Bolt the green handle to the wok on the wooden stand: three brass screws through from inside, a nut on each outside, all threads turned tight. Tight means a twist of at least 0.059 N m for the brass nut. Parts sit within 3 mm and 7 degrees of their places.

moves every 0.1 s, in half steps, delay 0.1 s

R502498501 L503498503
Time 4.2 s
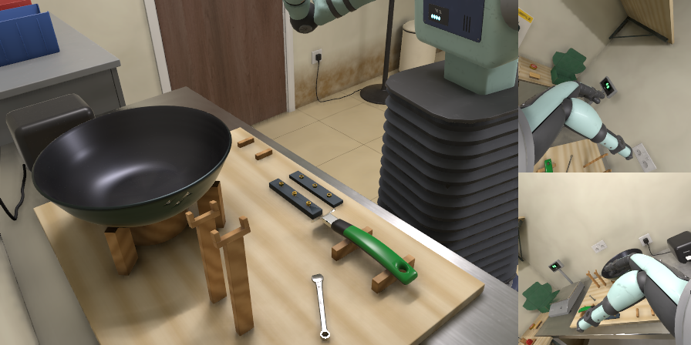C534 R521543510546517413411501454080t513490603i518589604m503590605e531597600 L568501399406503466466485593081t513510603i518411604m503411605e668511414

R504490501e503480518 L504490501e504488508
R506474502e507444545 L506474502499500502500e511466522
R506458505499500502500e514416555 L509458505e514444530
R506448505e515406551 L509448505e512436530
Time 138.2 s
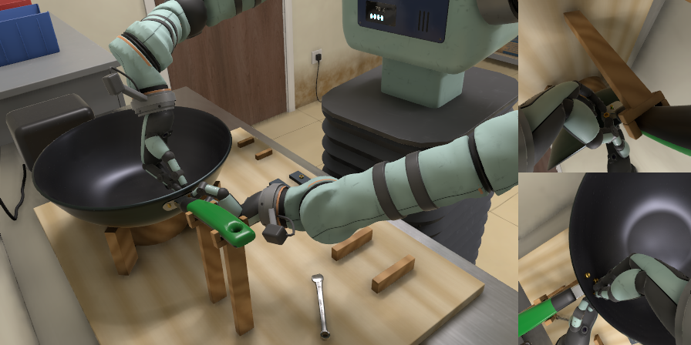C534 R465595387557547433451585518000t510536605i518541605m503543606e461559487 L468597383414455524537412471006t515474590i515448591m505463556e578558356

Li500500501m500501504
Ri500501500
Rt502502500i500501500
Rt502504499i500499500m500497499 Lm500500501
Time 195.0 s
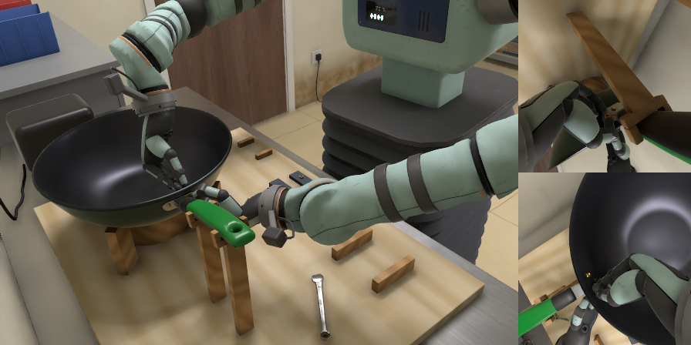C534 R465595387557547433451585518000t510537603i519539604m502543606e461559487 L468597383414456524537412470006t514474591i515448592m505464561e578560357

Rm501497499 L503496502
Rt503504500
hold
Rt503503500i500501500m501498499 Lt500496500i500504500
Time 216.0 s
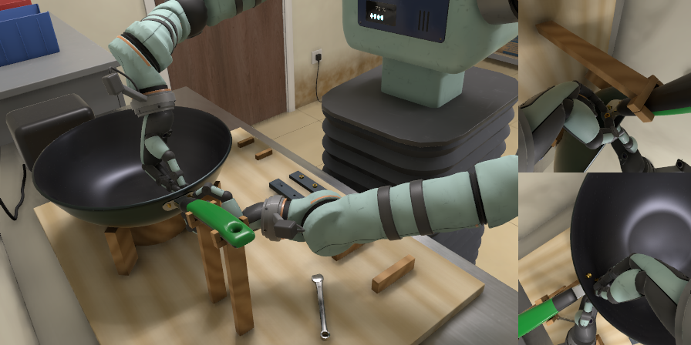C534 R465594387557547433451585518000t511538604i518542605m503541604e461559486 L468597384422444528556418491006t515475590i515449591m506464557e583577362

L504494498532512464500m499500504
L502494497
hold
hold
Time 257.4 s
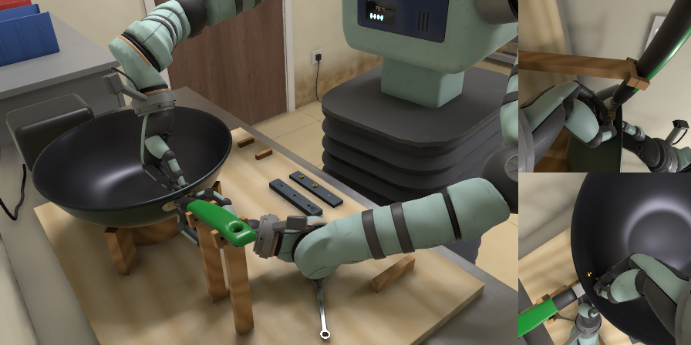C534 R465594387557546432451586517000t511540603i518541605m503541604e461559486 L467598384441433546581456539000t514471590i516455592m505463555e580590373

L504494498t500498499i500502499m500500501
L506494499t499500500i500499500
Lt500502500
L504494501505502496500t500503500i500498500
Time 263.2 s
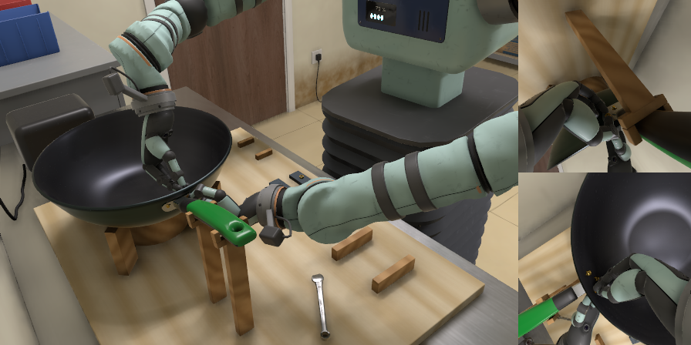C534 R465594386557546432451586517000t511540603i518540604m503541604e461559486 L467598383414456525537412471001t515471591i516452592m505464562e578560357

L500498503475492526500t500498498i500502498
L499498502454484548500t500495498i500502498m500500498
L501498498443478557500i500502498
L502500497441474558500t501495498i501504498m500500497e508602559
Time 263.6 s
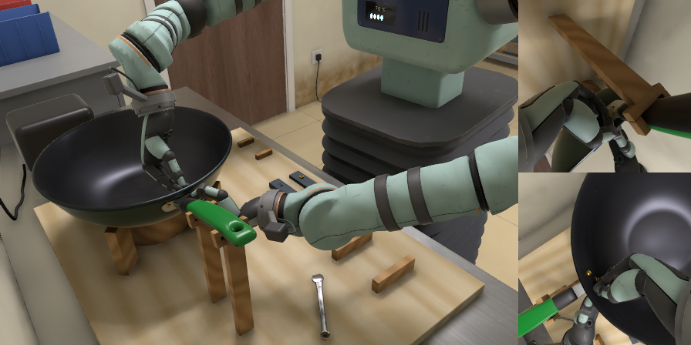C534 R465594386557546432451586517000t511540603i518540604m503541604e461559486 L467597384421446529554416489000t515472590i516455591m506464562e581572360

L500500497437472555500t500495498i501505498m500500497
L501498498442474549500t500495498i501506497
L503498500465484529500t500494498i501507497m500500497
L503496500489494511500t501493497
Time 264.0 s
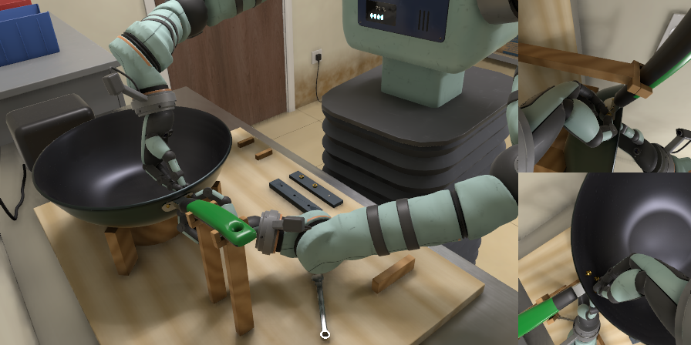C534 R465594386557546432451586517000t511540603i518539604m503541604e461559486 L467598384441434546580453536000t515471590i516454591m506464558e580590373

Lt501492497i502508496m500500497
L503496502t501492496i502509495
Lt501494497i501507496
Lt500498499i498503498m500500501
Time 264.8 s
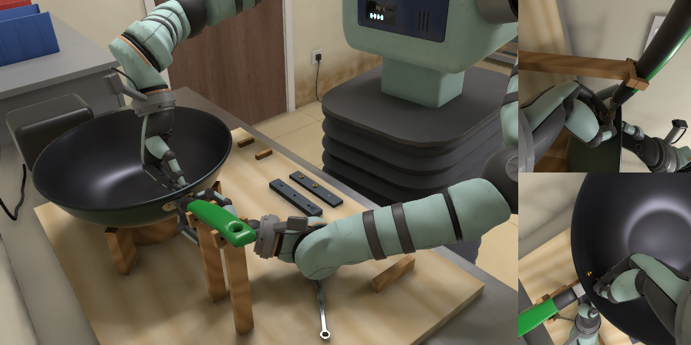C534 R465594386557546432451586517000t511540603i518539604m503541604e461559486 L468597384442433546581456538000t514470590i515453592m506464556e580590373

L504496501552522459500t500504500i499496499
L504496501560524448500t500502500
L503496502560524445500i500497500
L505494504558524444500i500498500m500500503
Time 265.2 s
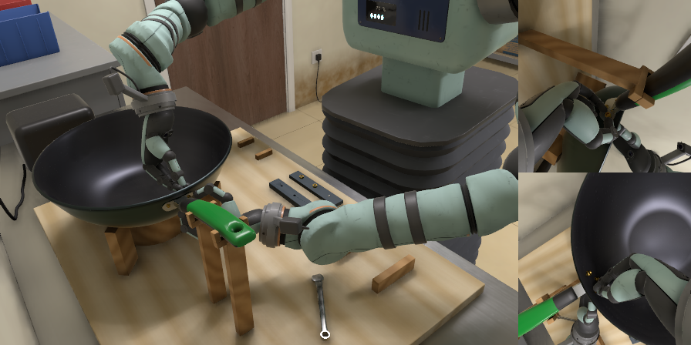C534 R465594386557546432451586517000t511540603i518539604m503541604e461559486 L468597384427439532565424503006t514475590i515449591m506464556e583578362

L504494501553520444500m500500504
L502494497532512464500m500500505
hold
L502496501t501499500
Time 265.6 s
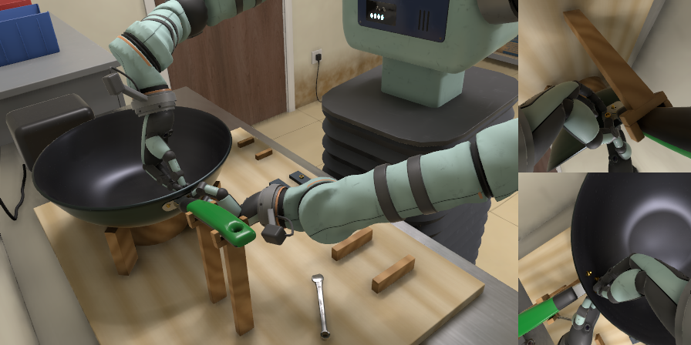C534 R465594386557546432451586517000t511540603i518539604m503541604e461559486 L467597383414456524537412470007t514474590i515447591m506464561e578560357

hold
hold
hold
R504500498 L503498500
hold
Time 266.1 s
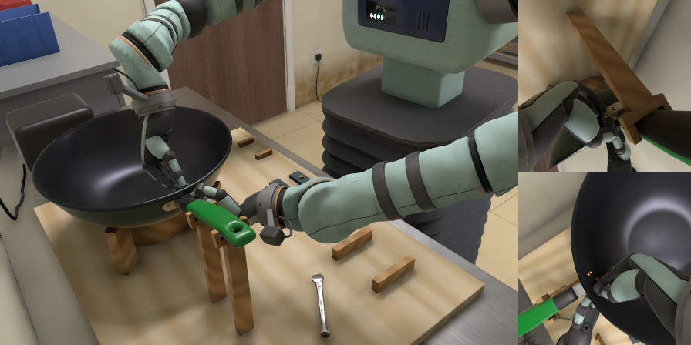C534 R465594386557546432451586517000t511540603i518539604m503541604e461559486 L467597383414456525537412471006t515474590i515447591m506464562e578560357

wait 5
L503498500
hold
hold
Lt500498500i500503500
L502498501t499496500i500505500
hold
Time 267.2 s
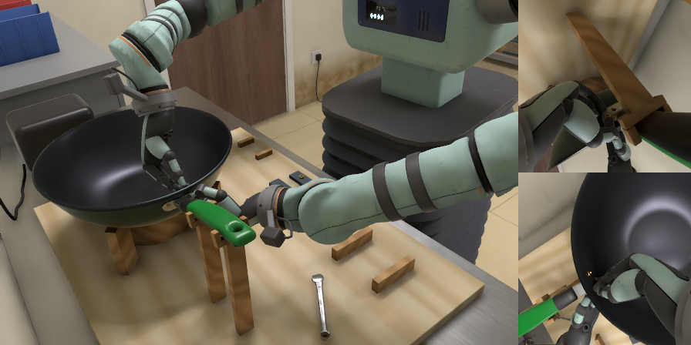C534 R465594386557546432451586517000t511540603i518539604m503541604e461559486 L468598383414456525537412471005t515473590i515448592m506464562e578560357

Lt500497500i501505500
Lt500502500i500505500
L502498501496498505500i500505500
L500500503476492525500t500500499i500500499
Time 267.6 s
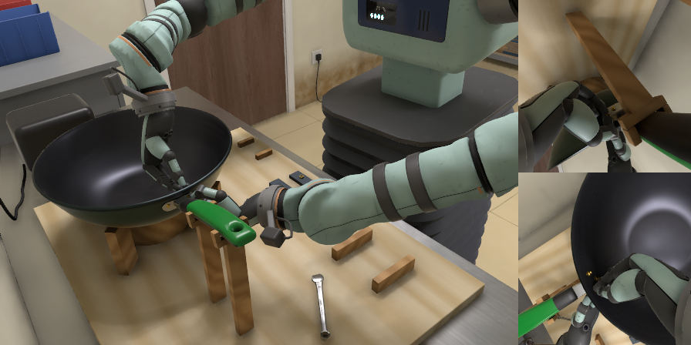C534 R465594386557546432451586517000t511540603i518539604m503541604e461559486 L468598383414456525537412471000t515471591i516454592m506464562e578560357

L499498502454484548500t501496498i501502498m500500499
L500498497443478557500m500500498
L501500496441474558500t500496499i500503499m500500497
L501498496439472554500t500496499i500504498
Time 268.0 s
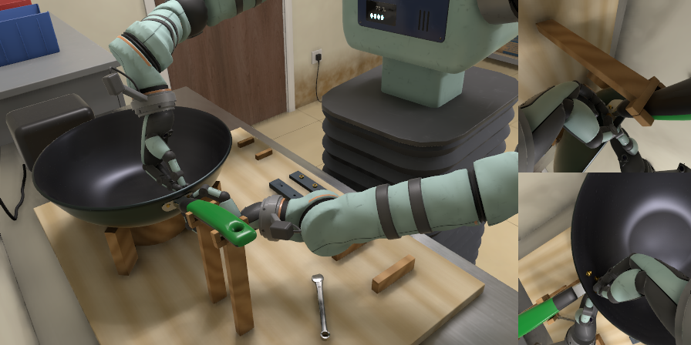C534 R465594386557546432451586517000t511540603i518539604m503541604e461559486 L467597384427440532563423501000t515471590i516454591m506464561e582578363

L501498498442474549500t500495499i500505498m500500498
L503498500464484530500t500494498i501506497m500500498
Lt501495498m500500497
Lt501497499i501505498
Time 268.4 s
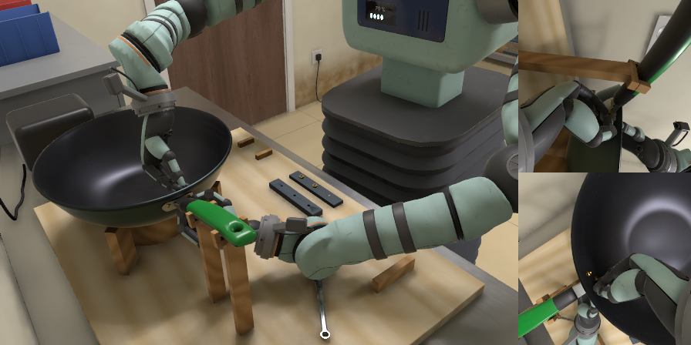C534 R465594386557546432451586517000t511540603i518539604m503541604e461559486 L468598383441433546581455538000t514470590i516454592m506464558e580590372

Lm500500497
hold
L502496501m500499498
Lt500498499i500502499m500499500
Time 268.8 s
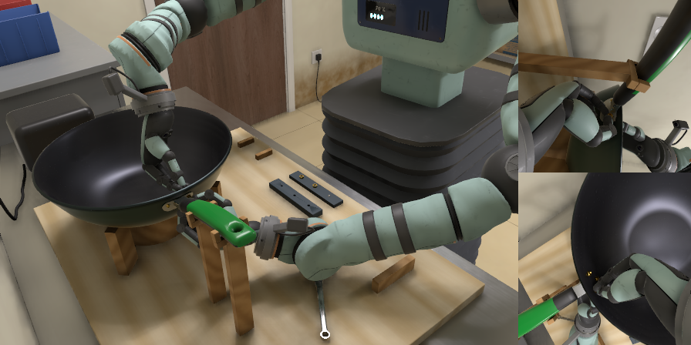C534 R465594386557546432451586517000t511540603i518539604m503541604e461559486 L468598383442433546581456538000t514470590i516454592m506464555e580590373

L503494502t500499500i500499500m500500501
Lt500501500
Lt500502500i500498500
L504494501514506488500t500504500i500498500
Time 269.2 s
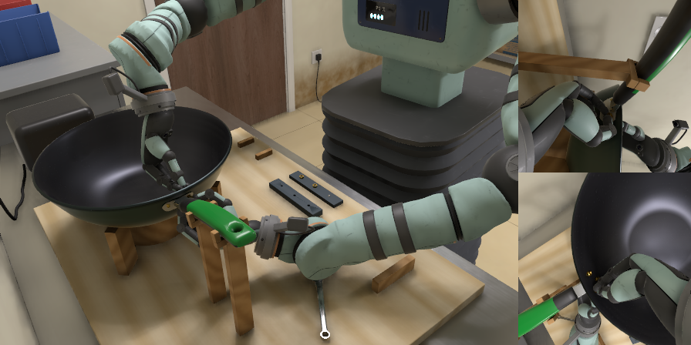C534 R465594386557546432451586517000t511540603i518539604m503541604e461559486 L468598383442433546581456538000t514470590i516453592m506463555e580590373

L504494501540516468500t500504500i499497500
L503496502556524453500i499496500
L505496504560526448500t500501500
L505496504560524445500i500497500m500500503
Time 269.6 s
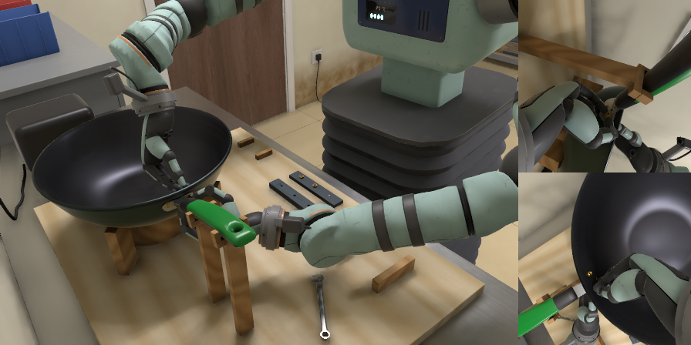C534 R465594386557546432451586517000t511540603i518539604m503541604e461559486 L468597384430437534569428509006t514474590i515449592m506463555e583580364

L503494502558524441500m500500505
L504494498544518453500m499500505
L502496497520506477500m499500504
hold
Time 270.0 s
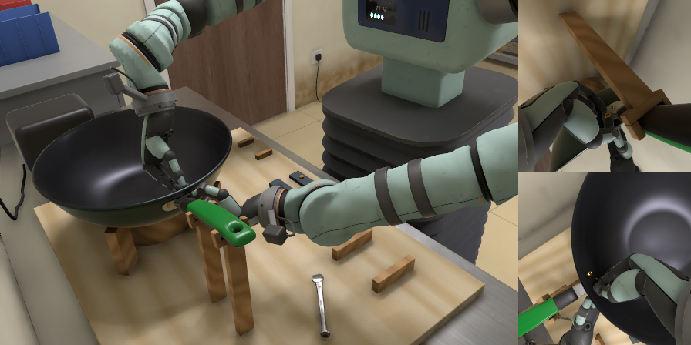C534 R465594386557546432451586517000t511540603i518539604m503541604e461559486 L468598383415454525539412472006t514474590i515447592m506464560e579562357

hold
Lm500500501
hold
hold
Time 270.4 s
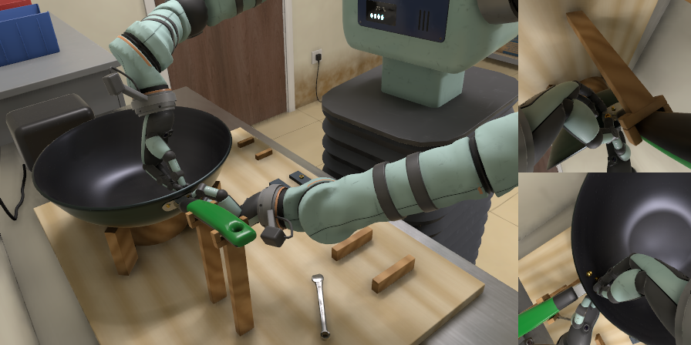C534 R465594386557546432451586517000t511540603i518539604m503541604e461559486 L468598383414456524537412471007t514474590i515447592m505464562e578560357

hold
hold
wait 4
Lt500497500i500504500
L502498501t500496500i500505500
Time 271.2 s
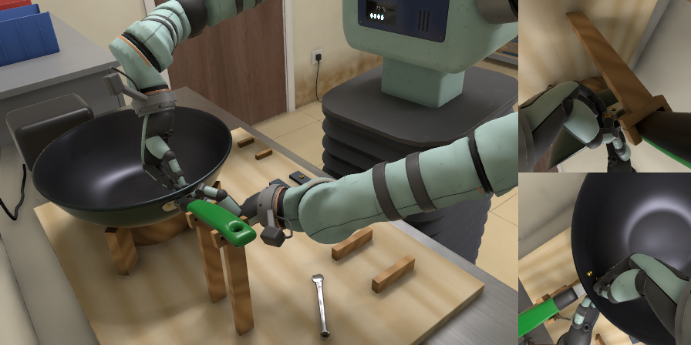C534 R465594386557546432451586517000t511540603i518539604m503541604e461559486 L468598383414456524537412471007t514474590i515447592m505464562e578560357

Li500505500
Lt501497500i501506499
Lt501502500i501506499
L502498501496500505500t500503500i501505499
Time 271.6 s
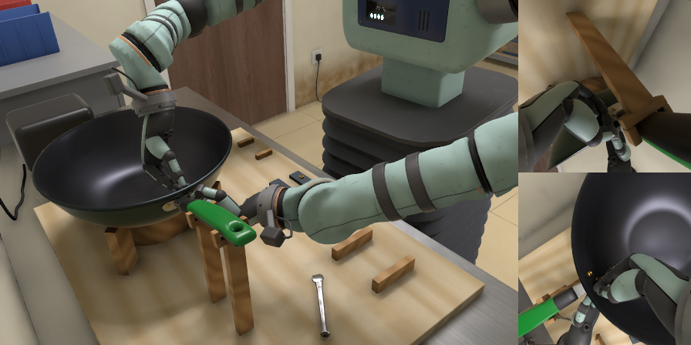C534 R465594386557546432451586517000t511540603i518539604m503541604e461559486 L468598383414456524537412471001t514471591i515452592m505464562e578560357

L500500503475492526500t500499499i500501499
L499498502454484548500t500496498i500502498m500500499
L502498497445478556500t500495498i500502498m500500498
L501500496439474557500t500495498i501504498m500500497e507602556
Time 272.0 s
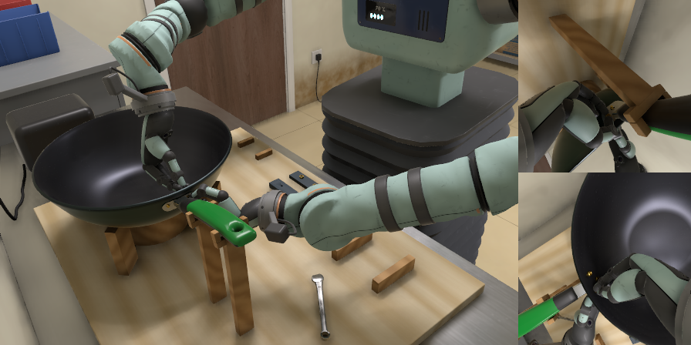C534 R465594386557546432451586517000t511540603i518539604m503541604e461559486 L467597384421445529554417489000t515472590i516455591m505464562e581572360

L500500497437472555500t500495499i501505498
L501498498442474549500t500495498i501506497m500500497
L503498500464484530500t501494498i501507497
Lt501493497m500500497
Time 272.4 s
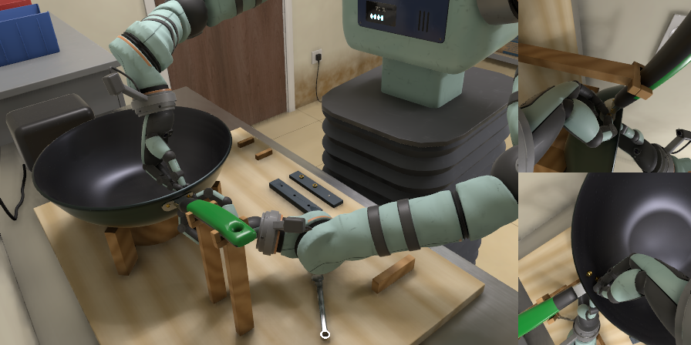C534 R465594386557546432451586517000t510540603i518539604m503541604e461559486 L468598383440434544580450534000t515471590i516454591m505464559e581589371

L502496501499498502500t501492497i502508496
Lt500495498i501506497m500500497
Lt500496498i500505497
Lm500499498
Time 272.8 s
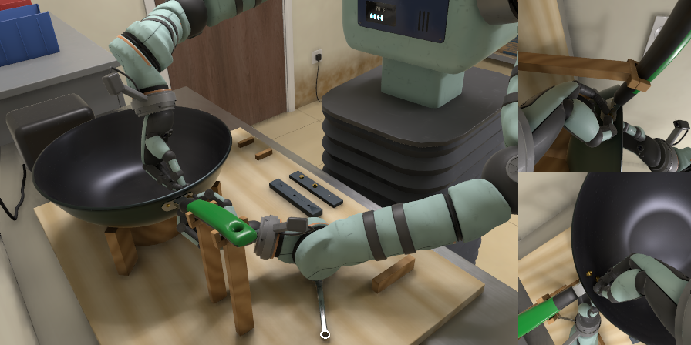C534 R465594386557546432451586517000t511540602i518539604m503541604e461559486 L468598383441433546581455539000t514471591i517455592m505464555e580591373

hold
L503496502t501496498i501504498
Lt500498499i500502499
L503494502t500501500i500499500m500501501
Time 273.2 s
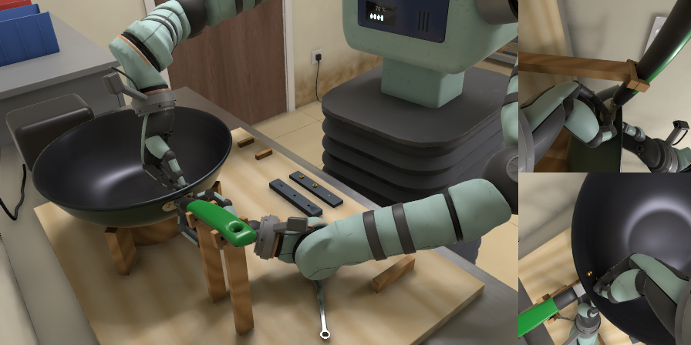C534 R465594386557546432451586517000t511541602i518539604m503541604e461559486 L468598383441433546581455538000t514471590i516455592m505463554e580591373

hold
Lt500503500i500498500
R504502498 L503496500522510484500t500504500i500498500
L504496501549520462500t500505500i499496500
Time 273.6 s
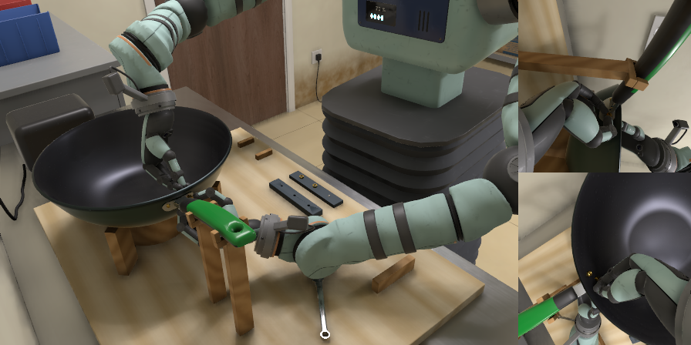C534 R465594386557546432451586517000t511541602i518539604m503541605e461559486 L468597384441433546581455538001t514472590i516453592m505464555e580591373

L505494504559524449500t500502500
L505496504560526445500i499497500
L503496502558524444500t500499501i499497500m500500503
L502494501557522443500i500498500m500500505
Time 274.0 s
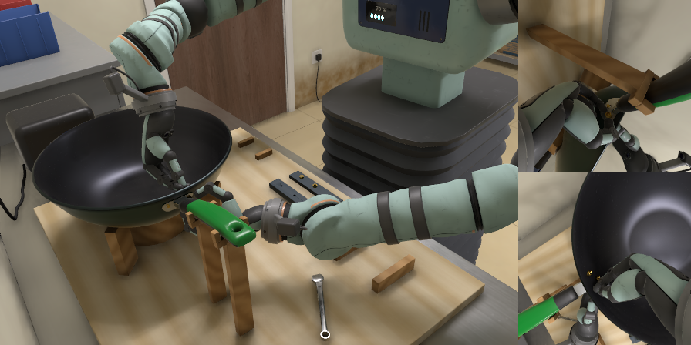C534 R466594386557546432451586517000t511541602i518538604m503541605e461559486 L468597384426440531563422499006t514475590i515449592m505464555e583579363

L501494498538514461500t500499500m500500505
L502496497512506484500m500500504
L503496500501502496500m500500503
hold
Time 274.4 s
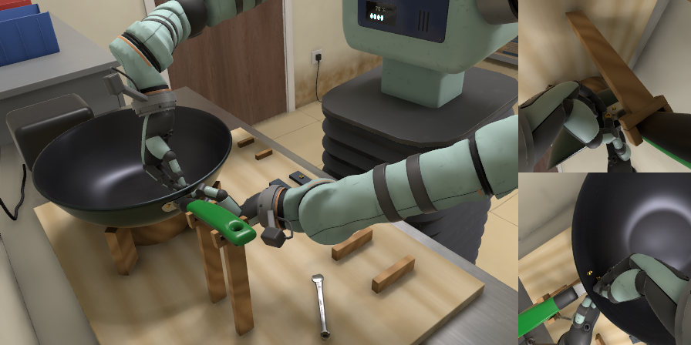C534 R465594386558546432451586517000t511541602i518538604m503541605e461559486 L468598383414456524537412470007t514474591i515447592m505464560e578560357

hold
L500498503t501499500i500502500
Lt501496500i501505500
L500498503i500505500
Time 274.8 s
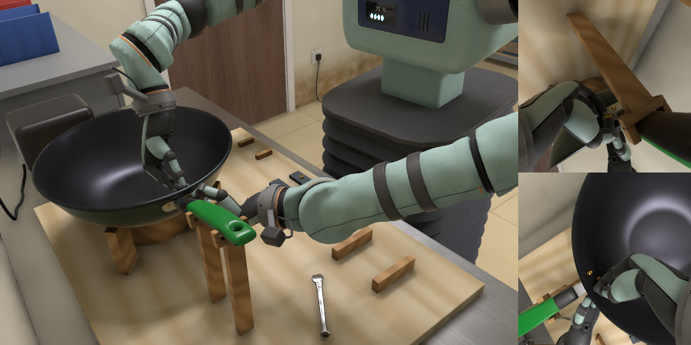C534 R465594386557546432451586517000t511541602i518538603m503542605e461559486 L468598383414456525536412471006t514474590i515448592m505464562e578560357

Li500506500
Lt499500500i501506500
L502498501496498505500t500502500i501506499
L499498502477492527500t500500499i500502498
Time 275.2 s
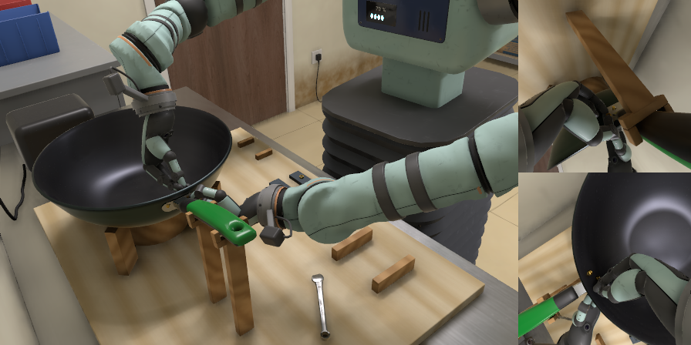C534 R465594386557546432451586517000t511541602i518538603m503542605e461559486 L468598383414456525537412471000t515471591i516454593m505464562e578561357

L499498502454484548500t500497498i500502497m500499499
L501500498442478556500t500495498m500500498
L501500496439474557500t501494498i501505498m500500497
L500498497437472555500
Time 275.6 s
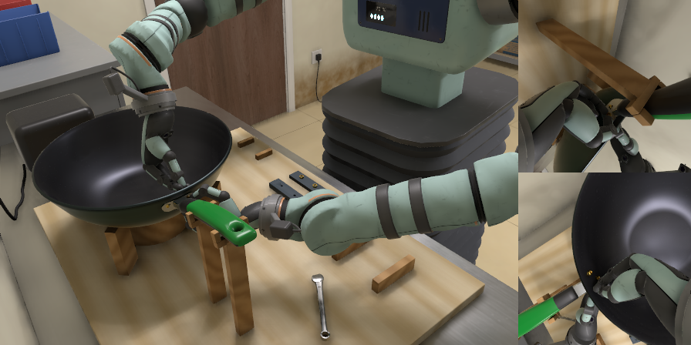C534 R465594386557546432451586517000t511541602i518538603m503542605e461559486 L467597384426441532563422501000t515471590i516454591m505463561e582579363

L500498497442474549500t501495498i501507497m500500497
L501498498465484529500t501494498
L504498501489494511500t501493497i502508496m500500497
hold
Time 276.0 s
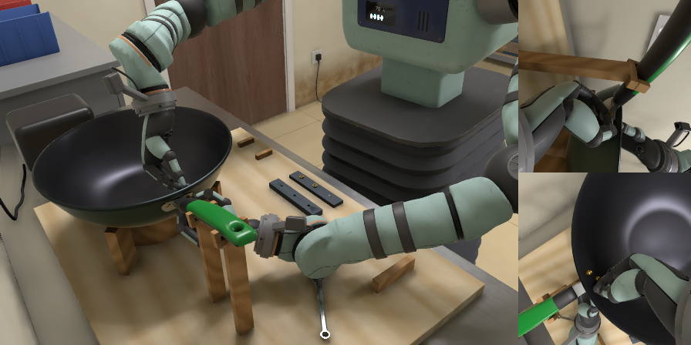C534 R465594386558546432451586517000t510541602i517538603m503542605e461559486 L467598383441434546581455538000t515470590i516454592m505464558e580590372

Lt501492496i502510494m500500498
Lm500499498
Lt501494497i500508495m500500499
L502494501t501498499i502503499m500500501
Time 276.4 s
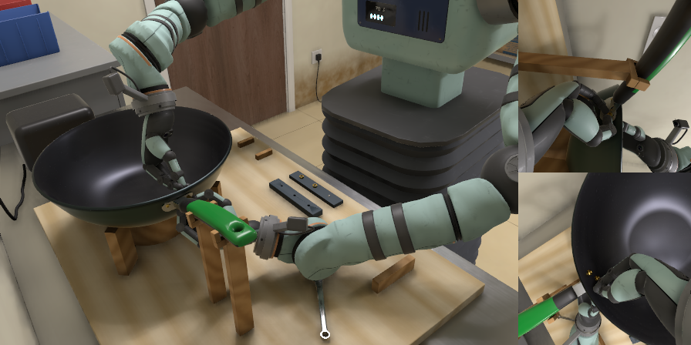C534 R465594386558546432451586517000t511541602i518538603m503542605e461559486 L468598383442433546581456539000t514469590i516454592m505463555e580590373

L503494502t500501500i502499500
Lt500502500
L503494500506502495500t500503500i501498500
L503494500531514476500t500503500i501497500
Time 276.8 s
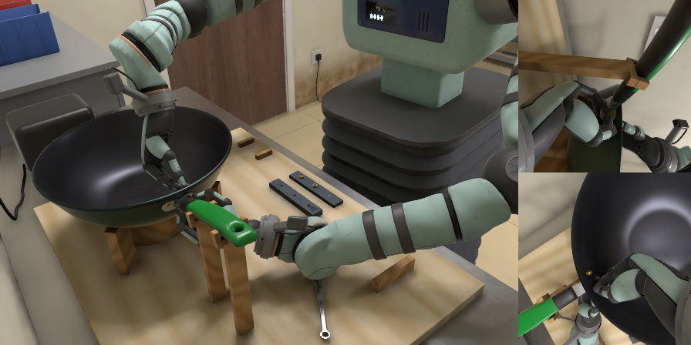C534 R465594386558546432451586517000t511541602i518538603m503542605e461559486 L468598384442433546581456539000t515470590i518453593m505463556e580590373

L504494501553524457500t500504500i501495500
L504496501560524448500t500501500
L503496502560524445500i499496500m500500501
L504494505559524442500i498498499m500500503
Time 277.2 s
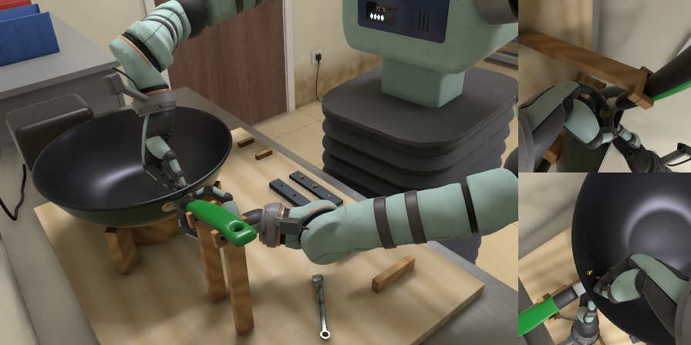C534 R465594386557546432451586517000t511541602i517538603m503542605e461559486 L468597383429438533568427508005t515474590i519448592m505463556e583582365

L504494501551520446500t500501500i498500499m500500505
L504496498528512466500t500501500i498501499
L502496497510504487500m500500503
Li498500500m500500502
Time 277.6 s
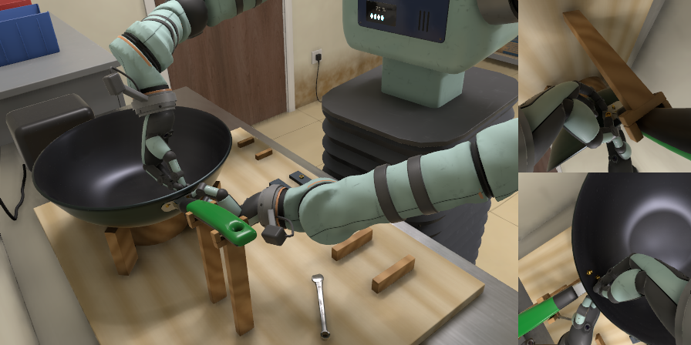C534 R465594386557546432451586517000t511541602i517538603m503542605e461559486 L468597383414455524538412471006t515474590i517447592m505464560e578561357

hold
hold
R503502500
R504502498
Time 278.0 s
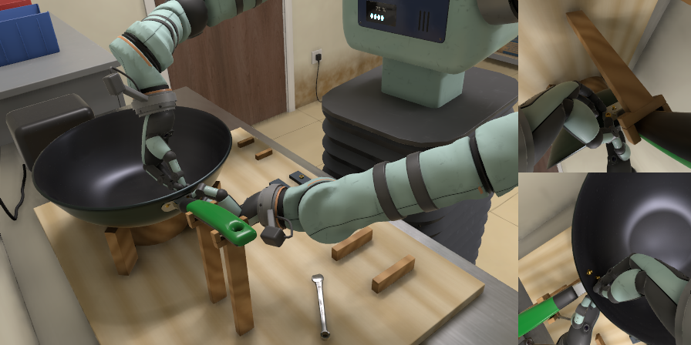C534 R465594386557546432451586517000t511541602i517538603m503542605e461559486 L468597383414456524537412470006t515474590i515447592m505464562e578560357

hold
hold
L500498503t500497500i500503500
L500500503t500496500i501505500
hold
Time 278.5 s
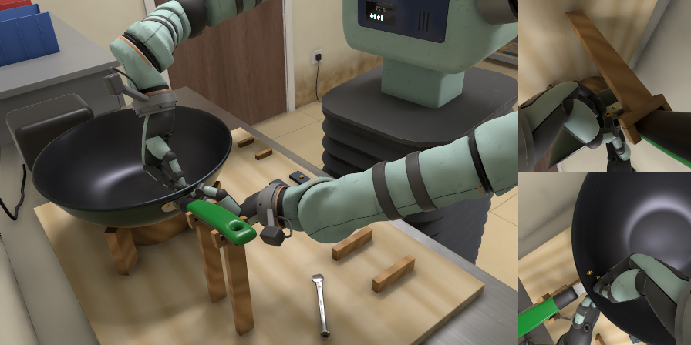C534 R465594386557546432451586517000t511541602i517538603m503542605e461559486 L467597383414456524537412470006t515474590i515447592m505464562e578560357

Lt500497500i501505500
Lt500502500i500505500
L502498501496500505500i500505500
L499498502475492526500t500501500i500500499
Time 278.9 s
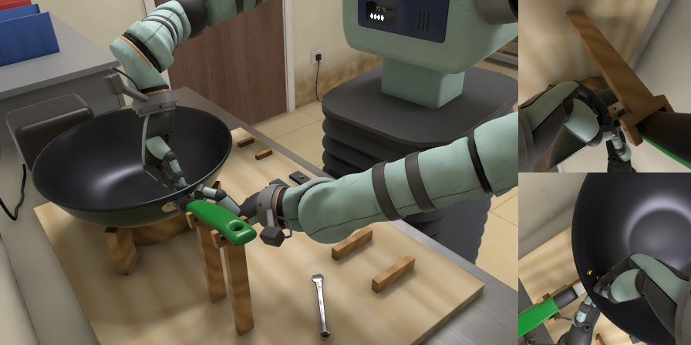C534 R465594386557546432451586517000t511541602i517538603m503542605e461559486 L467598384414456525537412471000t514472590i516454592m505464562e578561357

L499498502452482549500t501496499i501503498m500500499
L502500497443478557500t501495498m500500498
L501500496439476557500t500494498i501505498m500500497
L501498496439472554500t500495498i501506497e492578560
